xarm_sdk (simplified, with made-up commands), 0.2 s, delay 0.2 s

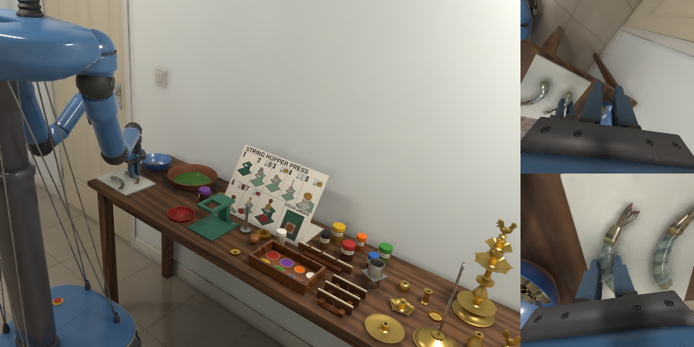R 496 52 24, 0 0 -100, -99 11 0, 22. L 492 242 191, 32 2 -95, 88 36 31, 20. Base. Camera -865 -1332 965, 80 42 -43, 50 -86 9
right.set_servo_cartesian([495.8, 51.5, 24.0, 179.7, 0.1, -96.6])
right.set_gripper_position(195)
left.set_servo_cartesian([492.4, 242.3, 191.2, 162.0, 5.8, 110.3])
left.set_gripper_position(177)
base.move(0.0, 0.0, 0.0)

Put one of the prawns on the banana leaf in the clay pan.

right.set_servo_cartesian([505.8, 40.9, 58.0, 180.3, 0.3, -97.1])
right.set_gripper_position(179)
left.set_servo_cartesian([492.3, 242.2, 191.2, 162.0, 5.8, 110.3])
